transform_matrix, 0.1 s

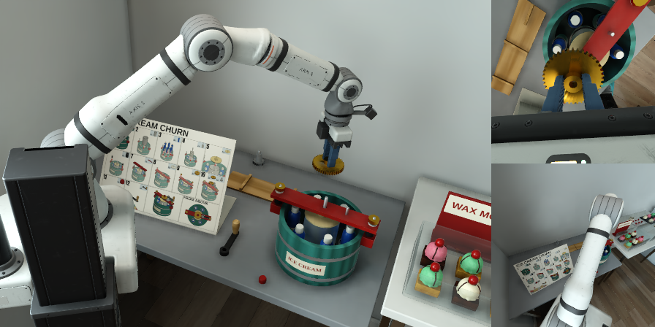R 122 -654 1067, 0 0 -100, -100 -2 0, 24. Base. Camera -898 -158 1852, 78 -20 -59, -21 -98 6
matrix: 0.024 -1.000 0.001 0.122 -1.000 -0.024 0.004 -0.654 -0.004 -0.001 -1.000 1.067; gripper: 0.024
base: 0.000 0.000 0.000

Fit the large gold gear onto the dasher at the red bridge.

matrix: 0.024 -1.000 -0.001 0.091 -1.000 -0.024 0.001 -0.681 -0.001 0.001 -1.000 1.043; gripper: 0.019
